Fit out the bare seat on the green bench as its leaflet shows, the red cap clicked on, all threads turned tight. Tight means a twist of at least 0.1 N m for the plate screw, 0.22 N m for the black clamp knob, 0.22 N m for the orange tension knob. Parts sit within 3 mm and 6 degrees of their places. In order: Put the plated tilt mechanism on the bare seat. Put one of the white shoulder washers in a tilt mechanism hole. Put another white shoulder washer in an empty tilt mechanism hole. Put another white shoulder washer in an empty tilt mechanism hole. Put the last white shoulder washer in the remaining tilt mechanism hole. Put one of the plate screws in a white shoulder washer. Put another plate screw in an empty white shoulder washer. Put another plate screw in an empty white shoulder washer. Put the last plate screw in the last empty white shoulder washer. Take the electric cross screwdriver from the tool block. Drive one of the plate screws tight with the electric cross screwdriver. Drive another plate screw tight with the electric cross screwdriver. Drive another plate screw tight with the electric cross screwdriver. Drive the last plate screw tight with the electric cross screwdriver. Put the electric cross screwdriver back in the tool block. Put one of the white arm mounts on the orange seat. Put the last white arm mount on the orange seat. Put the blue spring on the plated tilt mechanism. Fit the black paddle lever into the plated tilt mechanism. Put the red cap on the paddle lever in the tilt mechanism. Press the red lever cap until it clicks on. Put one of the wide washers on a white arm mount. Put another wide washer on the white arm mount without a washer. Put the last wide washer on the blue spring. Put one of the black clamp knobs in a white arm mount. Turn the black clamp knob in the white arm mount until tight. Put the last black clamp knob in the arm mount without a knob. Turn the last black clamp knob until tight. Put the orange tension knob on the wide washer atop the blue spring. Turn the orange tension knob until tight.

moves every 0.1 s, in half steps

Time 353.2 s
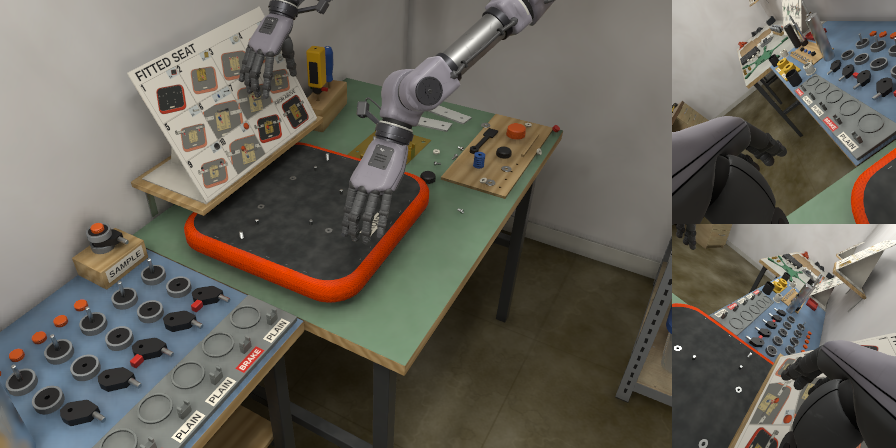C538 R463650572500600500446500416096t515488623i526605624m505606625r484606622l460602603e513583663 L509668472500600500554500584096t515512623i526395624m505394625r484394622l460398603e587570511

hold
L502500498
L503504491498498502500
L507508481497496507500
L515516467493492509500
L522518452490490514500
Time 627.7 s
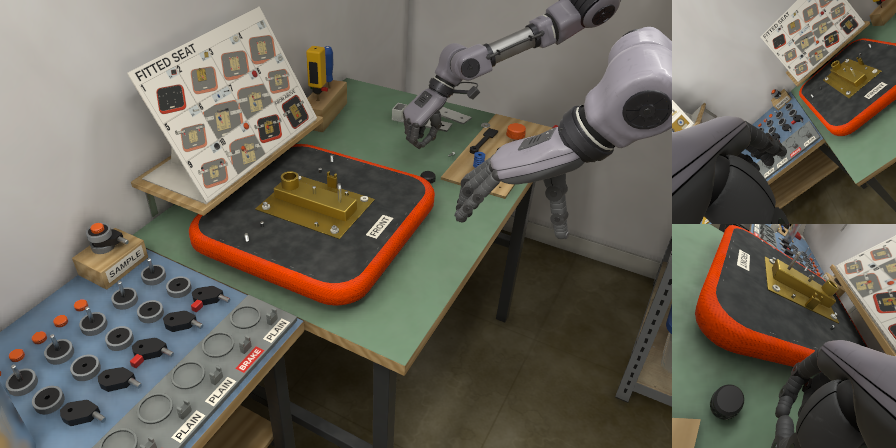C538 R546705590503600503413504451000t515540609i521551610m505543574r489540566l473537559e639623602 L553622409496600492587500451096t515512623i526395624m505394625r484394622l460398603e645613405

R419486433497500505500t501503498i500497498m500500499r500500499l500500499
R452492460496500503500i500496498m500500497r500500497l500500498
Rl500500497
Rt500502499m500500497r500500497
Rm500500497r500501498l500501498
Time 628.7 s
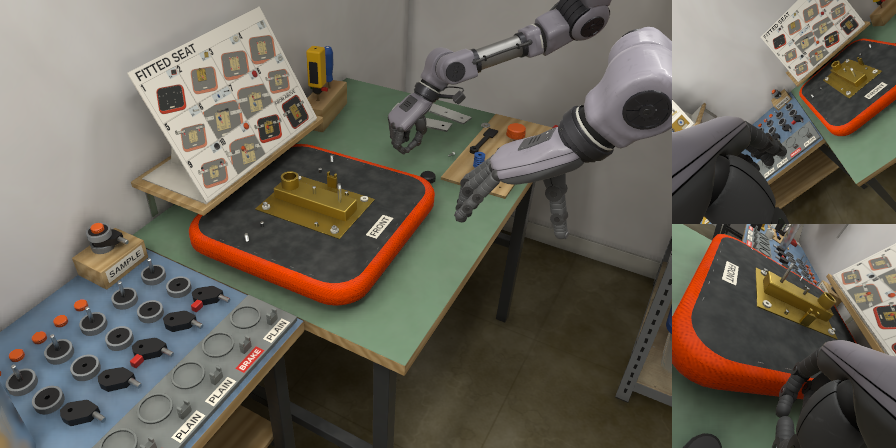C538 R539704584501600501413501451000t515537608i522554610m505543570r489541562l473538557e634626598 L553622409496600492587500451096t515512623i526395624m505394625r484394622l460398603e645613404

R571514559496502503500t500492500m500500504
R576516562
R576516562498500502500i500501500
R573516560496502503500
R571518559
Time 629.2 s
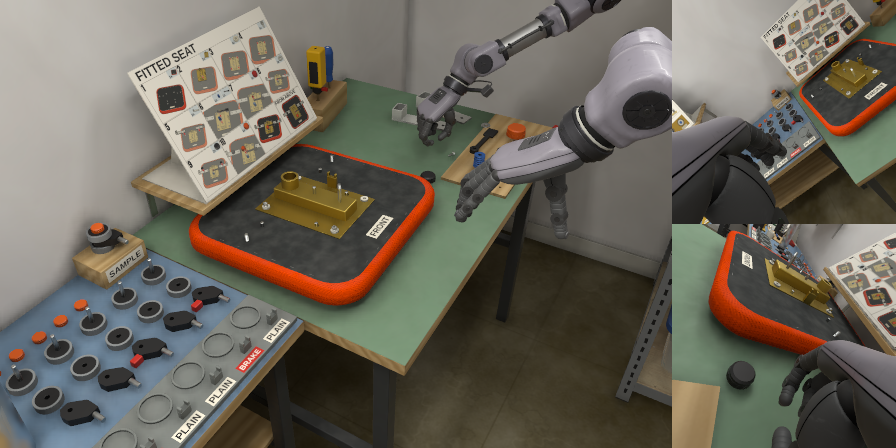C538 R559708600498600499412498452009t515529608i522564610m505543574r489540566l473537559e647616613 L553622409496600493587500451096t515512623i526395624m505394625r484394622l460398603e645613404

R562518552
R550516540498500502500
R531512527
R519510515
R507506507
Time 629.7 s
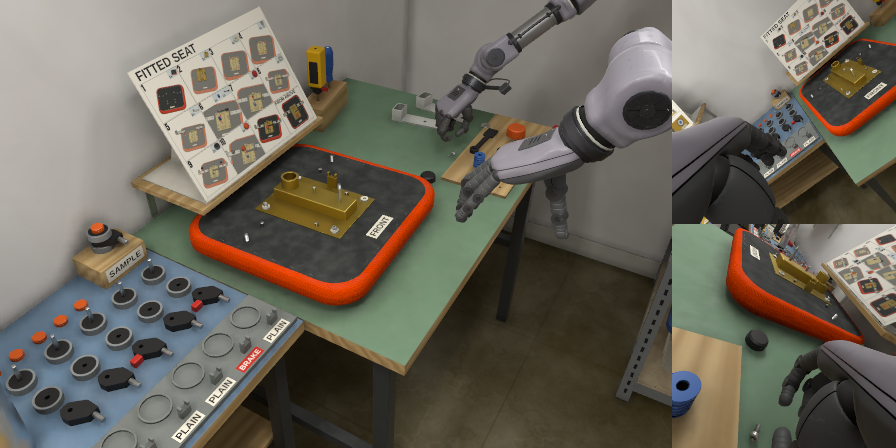C538 R570712609497600498412496453009t515529608i522564610m505543574r489540566l473537559e651609620 L553622409496600492587500451096t515512623i526395624m505394625r484394622l460398603e645613404

R507504503
R502502502
hold
hold
hold
R503496493498494500500
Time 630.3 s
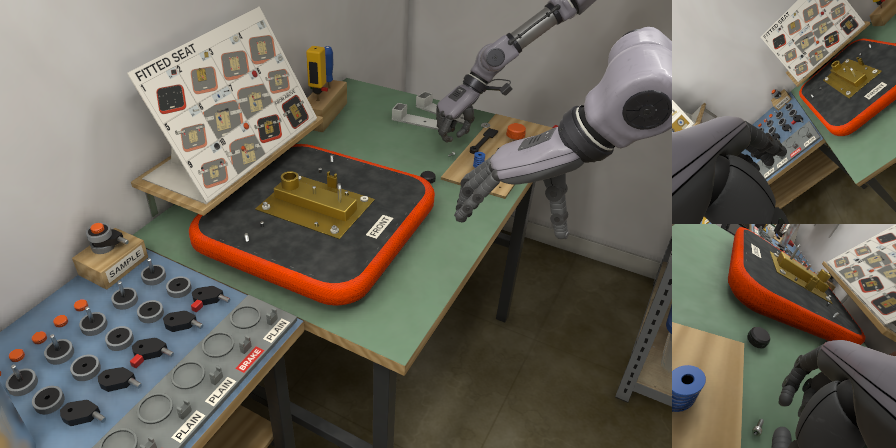C538 R571713610497600498412496453009t515529608i522564610m505543574r489540566l473537559e651609621 L553622409496600492587500451096t515512623i526395624m505394625r484394622l460398603e645613405

R508494486498486502500
R513490480496478503500
R516488475494474503500
R514488475494472503500
R512490478494474503500
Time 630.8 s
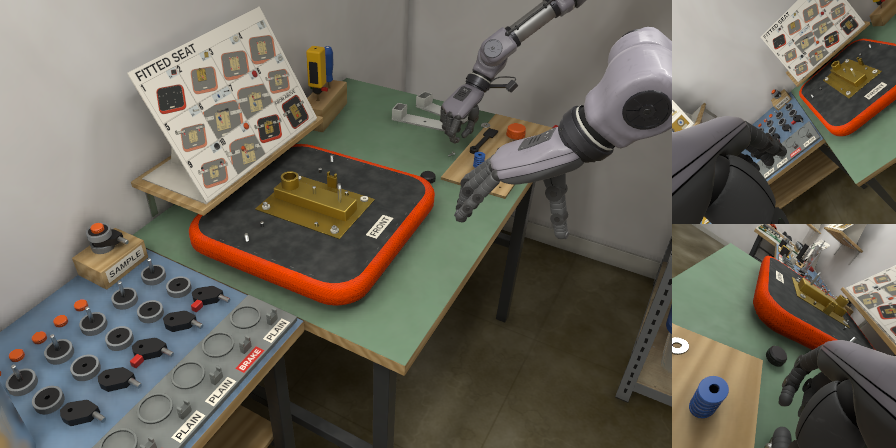C538 R574710604495600494423492437009t515529608i522564610m505543574r489540566l473537559e650606624 L553622409496600492587500451096t515512623i526395624m505394625r484394622l460398603e645613405

R507494483494482503500
R506498487496486501500
hold
hold
hold
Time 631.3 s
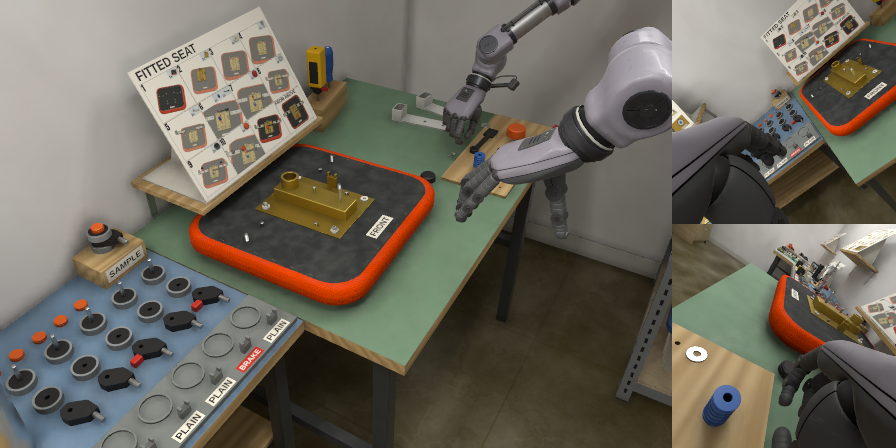C538 R575709601495599491430490429009t515529608i522564610m505543574r489540566l473537559e649606625 L553622409496600492587500451096t515512623i526395624m505394625r484394622l460398603e645613405

B500499501
B497492507
B493480518
B490466531
B487453542
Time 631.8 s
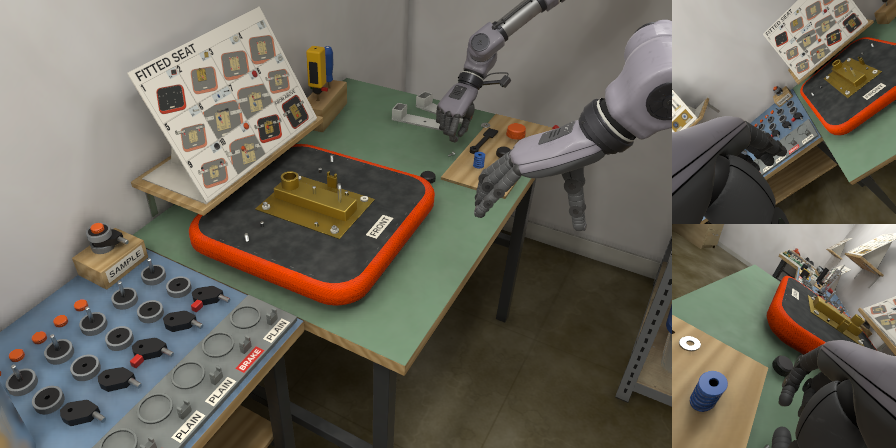C538 R571710606496599490435490425009t515529608i522564610m505543574r489540566l473537559e644606633 L561622413496600492590500457096t515512623i526395624m505394625r484394622l460398603e651613412

B485446548
B484444550
B485446549
B486452544
B489463534
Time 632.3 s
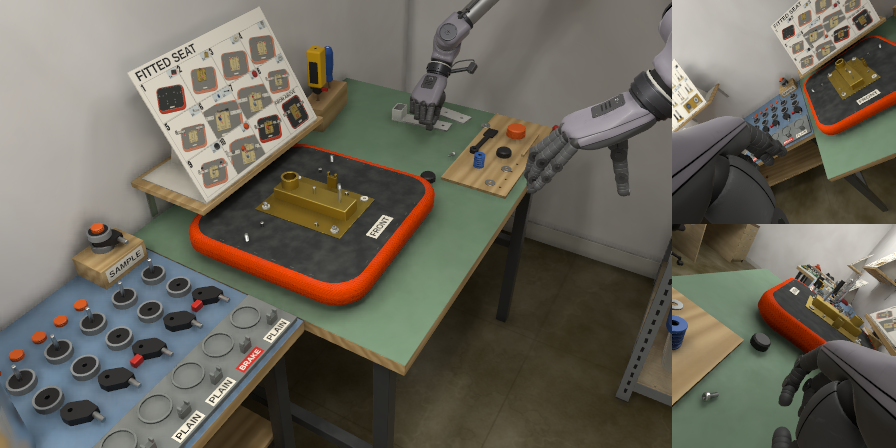C538 R556709621498599490449490414009t515529608i522564610m505543574r489540566l473537559e623606660 L580622429497600492596500473096t515512623i526395624m505394625r484394622l460398603e670613444

B493476522
hold
hold
hold
hold
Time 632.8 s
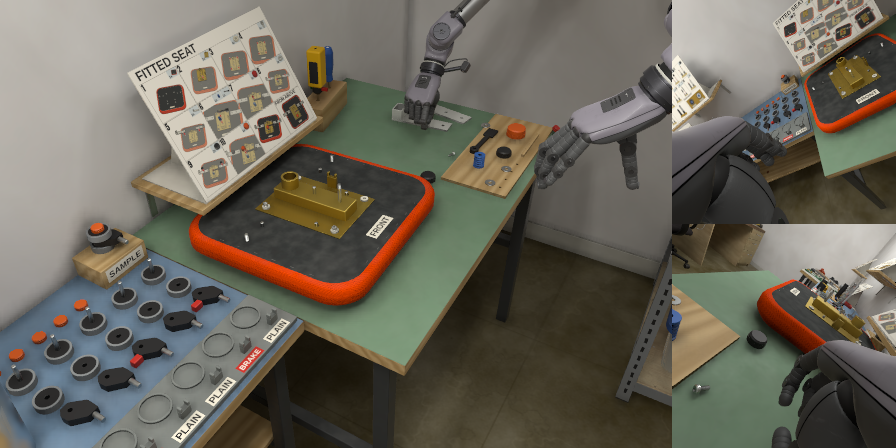C538 R554710622498599490451490413009t515529608i522564610m505543574r489540566l473537559e618606665 L582622431498600491597500476096t515512623i526395624m505394625r484394622l460398603e673613451

hold
hold
hold
R505500495500492500500
R512500488498484500500
R519500480496476501500
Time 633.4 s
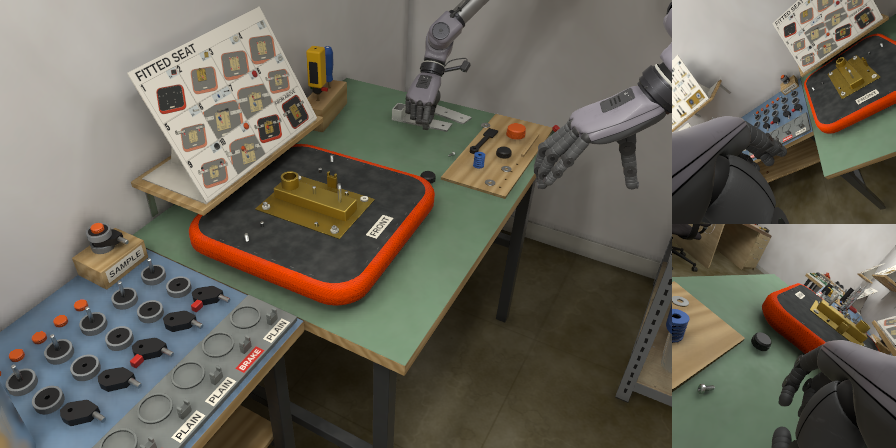C538 R555709621498599489456489411009t515529608i522564610m505543574r489540566l473537559e618606664 L582622431498600492597500476096t515512623i526395624m505394625r484394622l460398603e673613451

R523502480496470501500
R525502477496466501500
R524502476498466498500
R526504473498466498500
R526504475496466499500
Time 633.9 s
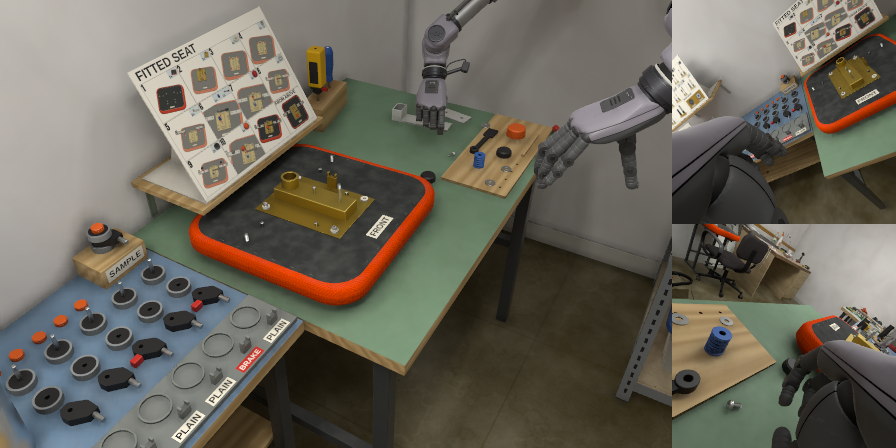C538 R561710614502599486485487402009t515529608i522564610m505543574r489540566l473537559e617609661 L582622431498600492597500476096t515512623i526395624m505394625r484394622l460398603e673613451

R526504475496464499500
R524506476498466498500
R522506476498470498500
R519506482498474498500
R512508490498482498500
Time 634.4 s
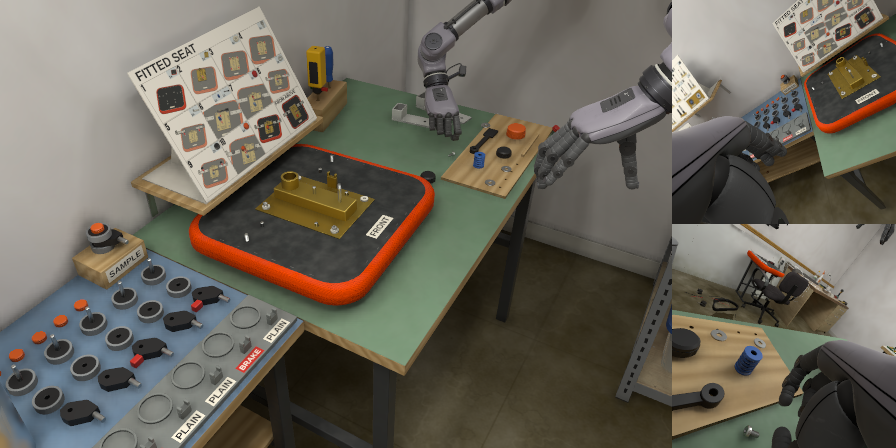C538 R568712608507599485514484402009t515529608i522564610m505543574r489540566l473537559e616615655 L582622431498600491597500476096t515512623i526395624m505394625r484394622l460398603e673613451

R507508493500490498500
R503506495500494500500
R504504497500496500500
hold
hold
